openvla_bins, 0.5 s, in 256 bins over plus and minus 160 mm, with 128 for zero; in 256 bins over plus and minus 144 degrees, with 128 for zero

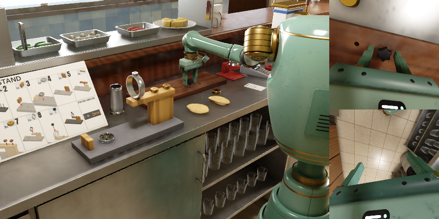R 952 -233 1365, -1 90 43, -92 -18 35, 110. L 126 -139 1682, -1 90 43, -78 27 -57, 52. Base. Camera 1557, 1 -90 -43

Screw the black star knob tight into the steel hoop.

128 128 128 128 128 128 255 127 128 127 128 128 128 42 128 128 128
